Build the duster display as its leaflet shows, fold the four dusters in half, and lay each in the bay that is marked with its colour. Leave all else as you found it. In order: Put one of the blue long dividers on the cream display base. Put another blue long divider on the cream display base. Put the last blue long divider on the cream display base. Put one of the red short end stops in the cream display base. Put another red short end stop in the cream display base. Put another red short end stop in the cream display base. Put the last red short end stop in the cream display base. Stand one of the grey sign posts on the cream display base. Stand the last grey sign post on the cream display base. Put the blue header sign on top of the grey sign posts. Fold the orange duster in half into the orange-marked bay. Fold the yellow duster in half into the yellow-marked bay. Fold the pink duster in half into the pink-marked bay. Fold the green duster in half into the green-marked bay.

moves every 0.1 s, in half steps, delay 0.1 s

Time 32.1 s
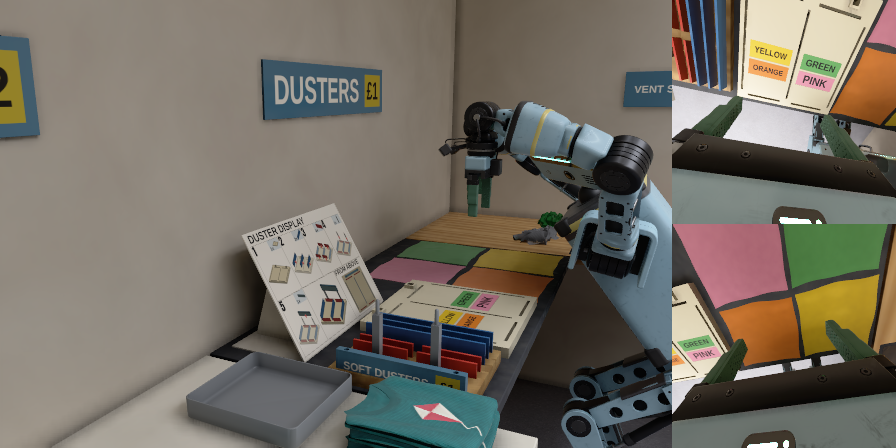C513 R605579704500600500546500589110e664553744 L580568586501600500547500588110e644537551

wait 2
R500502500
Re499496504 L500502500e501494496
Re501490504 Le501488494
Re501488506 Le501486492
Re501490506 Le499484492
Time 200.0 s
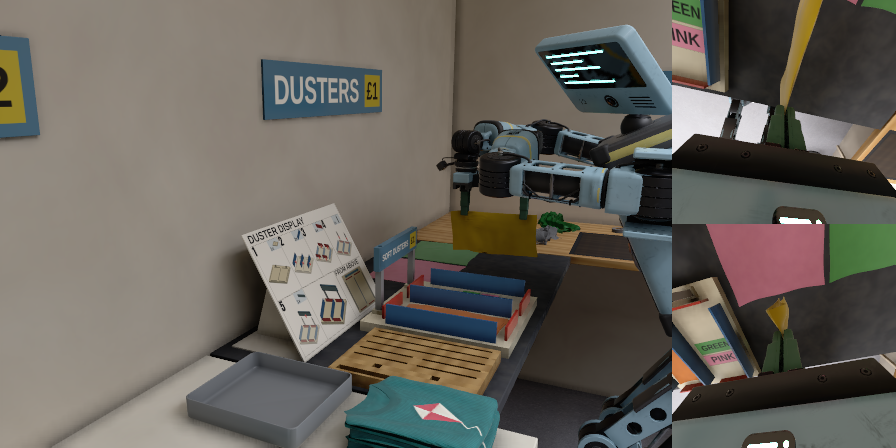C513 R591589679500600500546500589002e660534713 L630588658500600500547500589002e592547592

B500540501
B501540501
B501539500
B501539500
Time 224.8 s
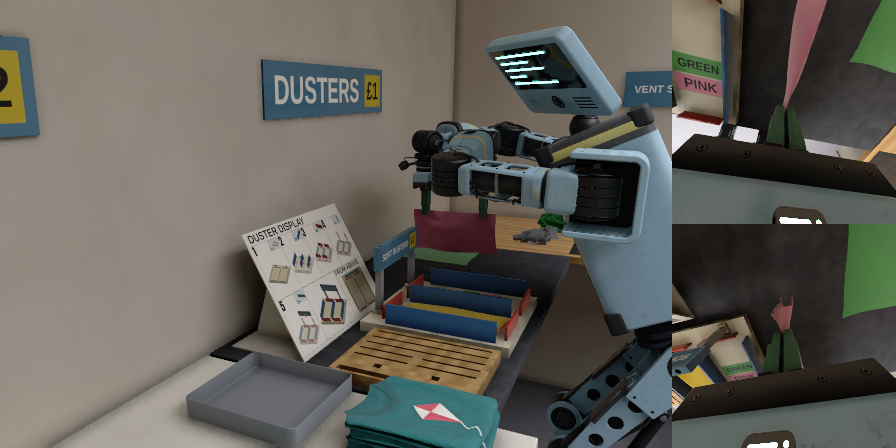C513 R565589683500600500547500588002e635535716 L605588663500600500547500588002e567547596

B471533500
B471534499
B472533499
R500500500 B474530500
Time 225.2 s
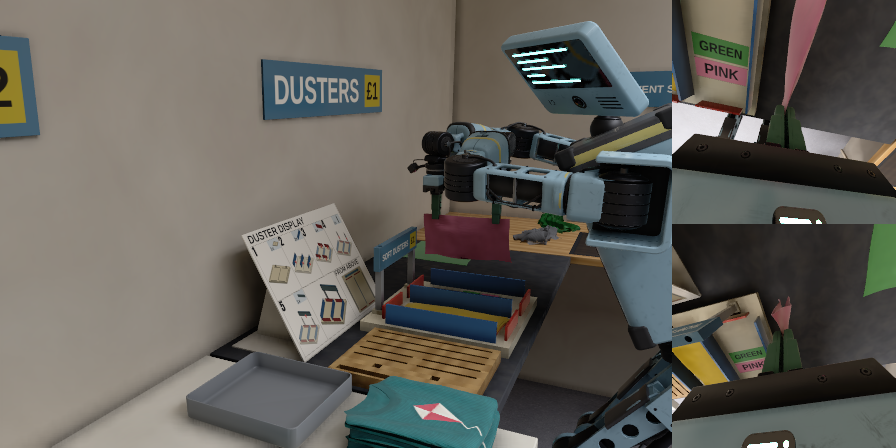C513 R570589664500600500547500588002e639535697 L610588644500600500547499588002e571547578

B477526500
B481521500
B486516500
B492509500
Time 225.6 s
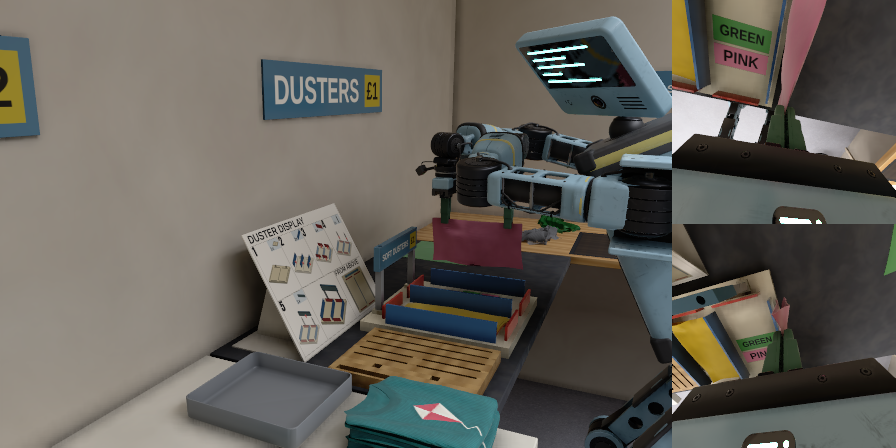C513 R573589651500600500547500588002e643535684 L613588631500600501547499588002e574547565

hold
hold
hold
hold
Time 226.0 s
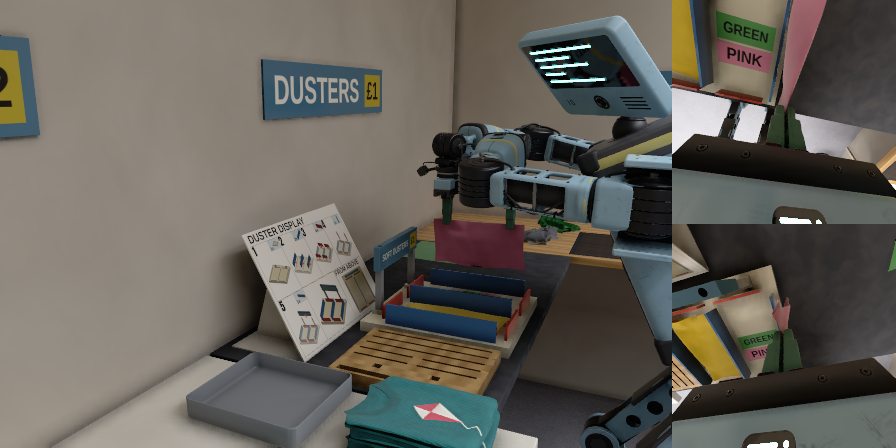C513 R573589651500600500547500588002e643535684 L613588631500600500547500588002e575547564

hold
hold
hold
hold
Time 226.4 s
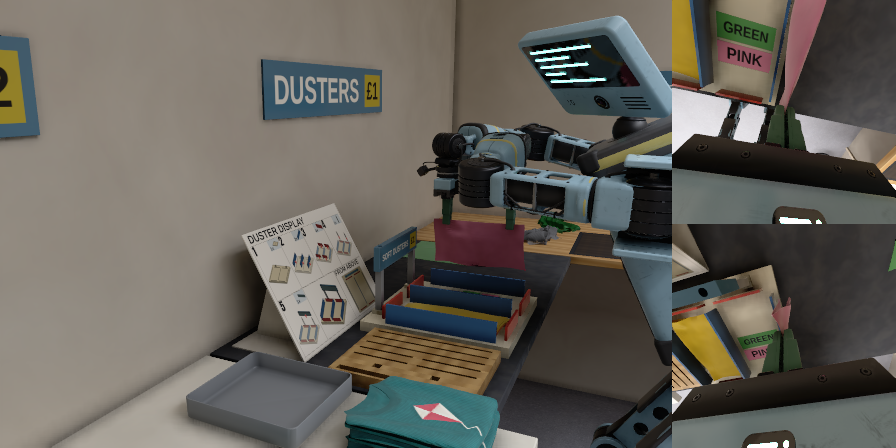C513 R573589651500600500547500588002e643535684 L613588630500600500547500588002e575547564

hold
hold
hold
hold
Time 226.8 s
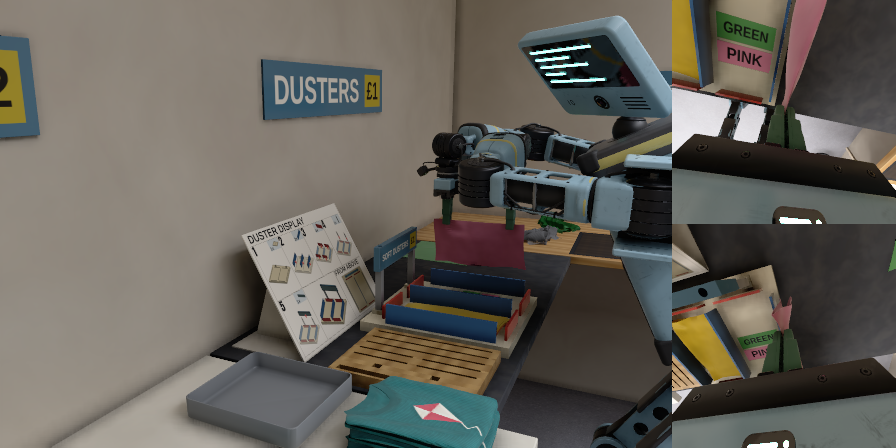C513 R573589651500600500547500588002e643535684 L613588630500600500547500588002e575547564

hold
hold
hold
hold
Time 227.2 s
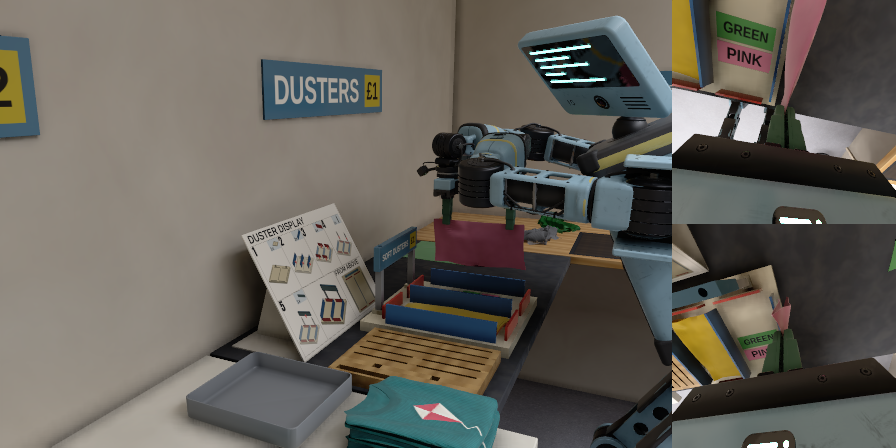C513 R573589651500600500547500588002e643535684 L613588630500600500547500588002e575547564

hold
hold
hold
hold
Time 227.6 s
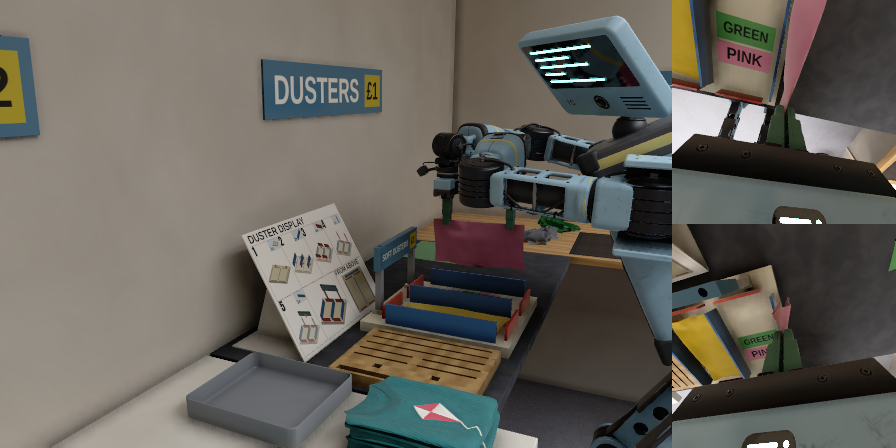C513 R573589651500600500547500588002e643535684 L613588630500600500547500588002e575547564

hold
hold
hold
hold
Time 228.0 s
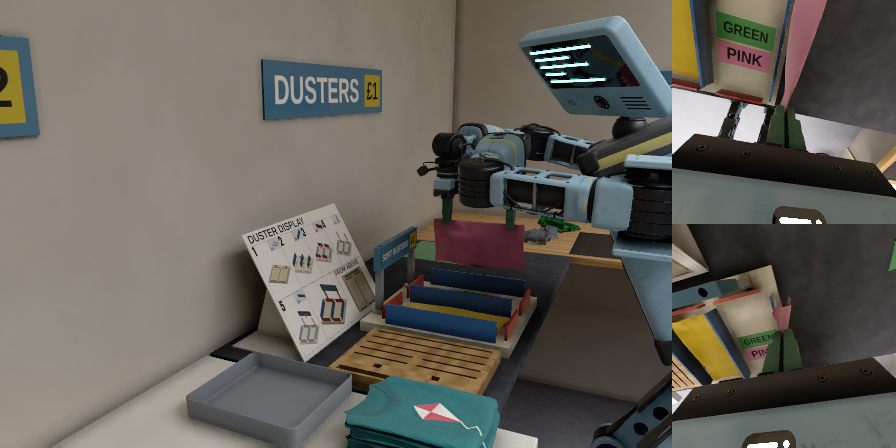C513 R573589651500600500547500588002e643535684 L613588630500600500547500588002e575547564

hold
hold
hold
hold
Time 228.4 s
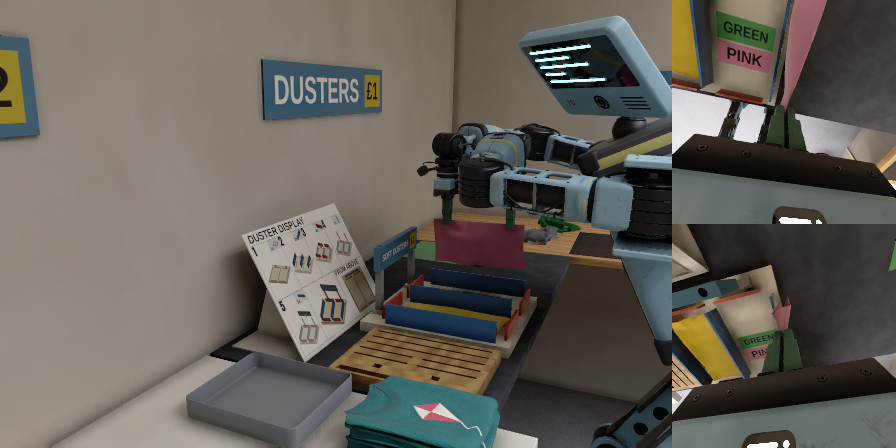C513 R573589651500600500547500588002e643535684 L613588630500600500547500588002e575547564

hold
R500504500 L500504500
R502510498 L500510498
R505518497 L503518496
R505524497 L503524494
R505530497 L503530494
